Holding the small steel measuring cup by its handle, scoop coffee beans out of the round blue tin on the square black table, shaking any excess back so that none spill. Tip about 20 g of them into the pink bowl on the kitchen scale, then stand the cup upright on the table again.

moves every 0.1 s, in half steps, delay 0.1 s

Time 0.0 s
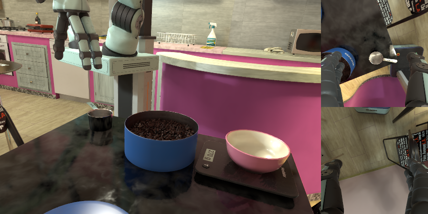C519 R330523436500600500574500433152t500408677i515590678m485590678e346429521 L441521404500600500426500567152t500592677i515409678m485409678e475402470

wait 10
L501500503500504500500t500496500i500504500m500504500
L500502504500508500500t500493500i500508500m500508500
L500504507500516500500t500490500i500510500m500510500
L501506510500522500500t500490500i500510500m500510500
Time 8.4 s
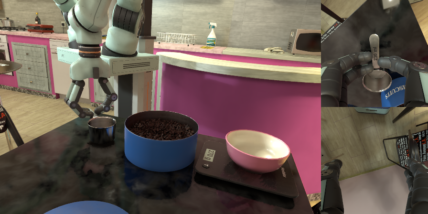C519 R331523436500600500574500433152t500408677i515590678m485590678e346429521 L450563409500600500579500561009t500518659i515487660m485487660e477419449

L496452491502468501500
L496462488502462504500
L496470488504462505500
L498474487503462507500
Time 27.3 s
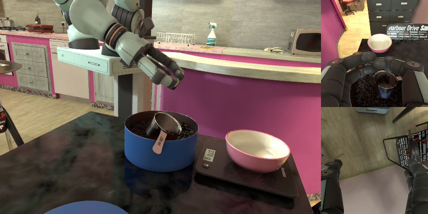C519 R330523436500600500574500433152t500408677i515590678m485590678e346429521 L512531385583553482479500402000t500508658i515494660m485494660e463420446

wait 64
L500500496501504503500
L499500490504508505500t500503500i500497500m500497500
L500502481508514510500t500513503i500487501m500487501
L500504472511520513500t500520501i500479501m500479501
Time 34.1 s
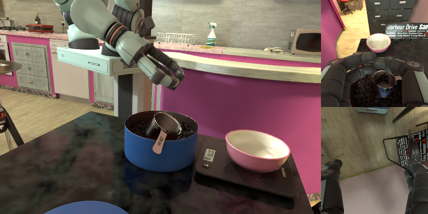C519 R330523436500600500574500433152t500408677i515590678m485590678e346429521 L512531384582554481476501403000t500508658i515494660m485494660e464419447

L499504467513526517500t500520501i500480500m500480500
L500504465514530520500
L498504464514530520500
L499504467514530520500t500502499
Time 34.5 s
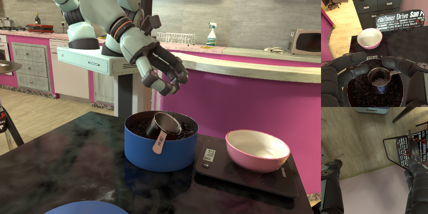C519 R330523436500600500574500433152t500408677i515590678m485590678e346429521 L511532376569567472457507410036t500530659i515472660m485472660e473416451

L498506468514530520500i500499500m500499500
L500508469515530521500
L499508471515530521500
L498508473514530520500
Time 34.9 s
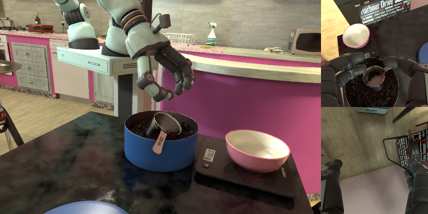C519 R330523436500600500574500433152t500408677i515590678m485590678e346429521 L511534370554577467440509420038t500531658i515471660m485471660e478415453

L498508476512528519500
L500506477512528519500
L501508479513528517500
L500508481513528517500
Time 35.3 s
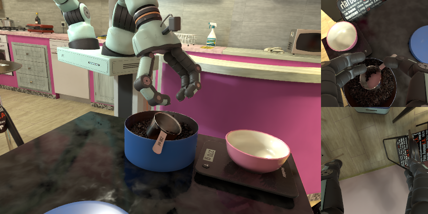C519 R330523436500600500574500433152t500408677i515590678m485590678e346429521 L510536365536587466424506435038t500531658i515471660m485471660e486416454

L497510482513528517500
L498512480514528520500
L499514483514530520500
L499514483514530520500
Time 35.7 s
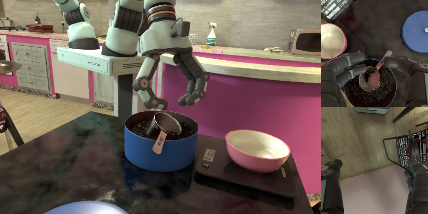C519 R330523436500600500574500433152t500408677i515590678m485590678e346429521 L509539360516594470411500454038t500531658i515471660m485471660e498423453

L498514485515530521500e564554487
L497514486515530518500e567564486
L498516487515528518500e567572486
L496516488514528520500e566584484
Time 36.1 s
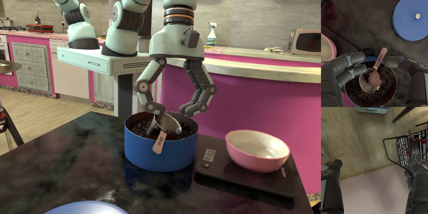C519 R331523436500600500574500433152t500408677i515590678m485590678e346429521 L508542357497598479404492474038t500531658i515471660m485471660e511436450

L497516489514530520500e562596482
L496518491514530520500e551606477
L496518491515530518500e534612471
L497518493515528518500e514614464
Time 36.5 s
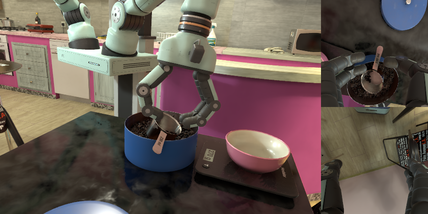C519 R331523436500600500574500433152t500408677i515590678m485590678e346429521 L507545355482598490402481491038t500531658i515471660m485471660e520451447

L496518495515528518500e493612458
L493518496513526517500e475602457
L492516498511522513500e462586454
L496514500510518511500e451564461
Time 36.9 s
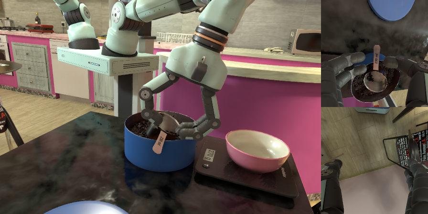C519 R331523436500600500574500433152t500408677i515590678m485590678e346429521 L506548354468595505406468508038t500531658i515471660m485471660e520474439

L496510502508512507500e458544470
L496506502503506502500
hold
hold
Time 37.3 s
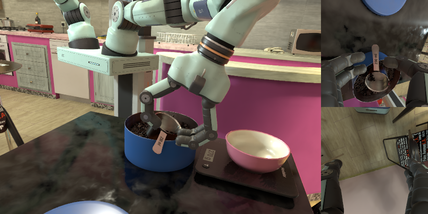C519 R330523436500600500574500433152t500408677i515590678m485590678e346429521 L505551355463592512409462515038t500531658i515471660m485471660e513484433

hold
hold
hold
hold
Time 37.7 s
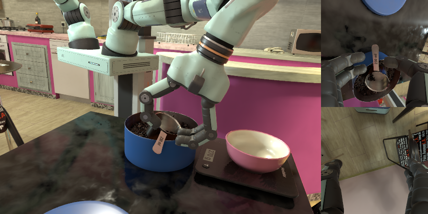C519 R330523436500600500574500433152t500408677i515590678m485590678e346429521 L505551355464592512409462516038t500531658i515471660m485471660e513484433

L500500500
hold
hold
hold
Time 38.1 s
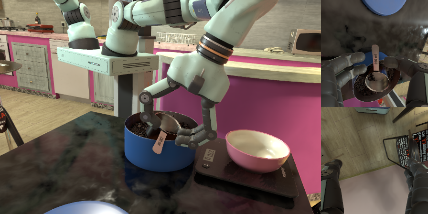C519 R330523436500600500574500433152t500408677i515590678m485590678e346429521 L505551355464592512409462516038t500531658i515471660m485471660e513484433

hold
hold
hold
hold
